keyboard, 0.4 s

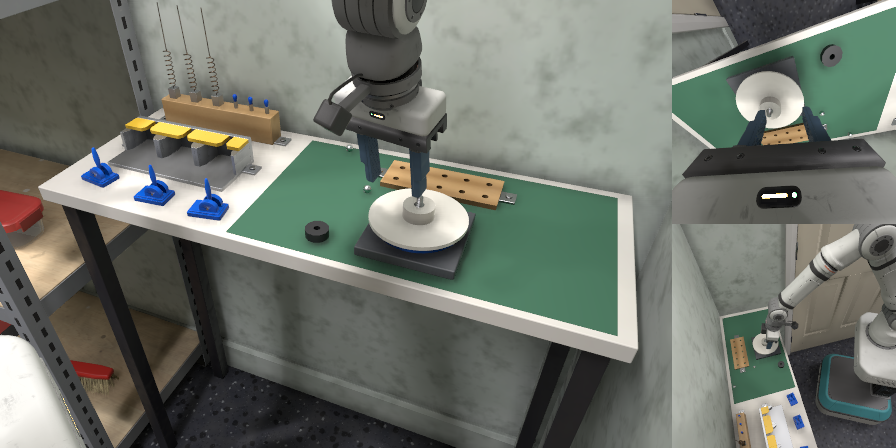R 65 337 536, 13 98 18, -82 0 57, 52. Camera 1192, -1 60 80, 100 2 0

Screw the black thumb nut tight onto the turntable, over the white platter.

> a70 f28 w3 k8 q4 j5 x7
